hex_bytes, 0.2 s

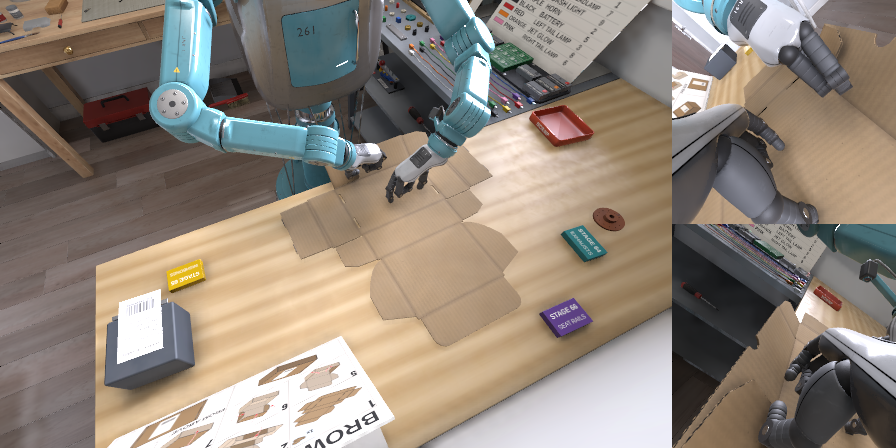R 48 612 556, 3 98 20, 93 -10 35, 16, tips 17 25 105, 17 69 107, 6 44 74. L 146 614 487, 1 100 0, 88 0 47, 48, tips 14 -4 124, 15 -90 124, 6 -44 74. Base. Camera 1369, -4 84 54, 100 4 0

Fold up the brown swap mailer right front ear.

79B7D07807F47B7829D2F800800800800800800800800800800800800800800800A7A800800800800800800800800800800800800
